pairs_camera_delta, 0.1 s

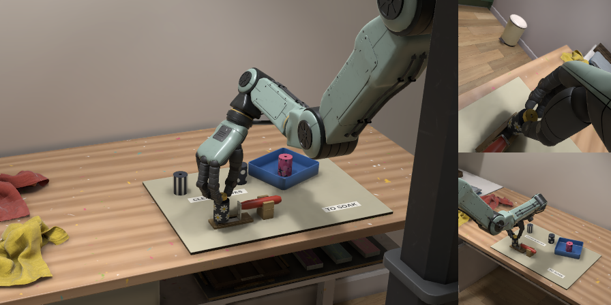R -18 93 1785, -2 90 43, -74 27 -62, 18, tips 20 37 149, 31 75 150, 8 73 150, -13 51 69. Base. Camera 933, 2 -91 -42

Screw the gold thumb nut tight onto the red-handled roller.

position x=+0 y=+1 z=-1 rotation rx=-0.5 ry=+16.3 rz=+7.6 grip=-15 thumb thumb_x=+1 thumb_y=+7 thumb_z=-2 index index_x=-1 index_y=-4 index_z=-1 middle middle_x=+0 middle_y=-3 middle_z=-1 ring ring_x=+0 ring_y=+0 ring_z=+0 | base forward=+0 left=+0 turn_left=+0.0
